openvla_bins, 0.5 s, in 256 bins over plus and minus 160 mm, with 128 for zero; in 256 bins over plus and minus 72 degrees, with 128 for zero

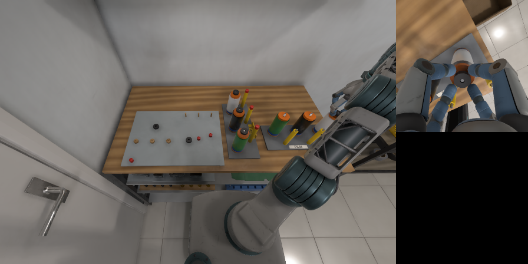R 634 -90 702, 0 58 82, 22 80 -56, 37, tips 0 -28 157, 28 0 157, 0 28 158, -27 0 157. Base. Head 2 55. Camera 687, 0 -57 -82

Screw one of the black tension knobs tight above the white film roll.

128 128 128 128 69 44 67 128 128 128 128 128 128 128 127 128 129 128 128 128 128 128 128 128
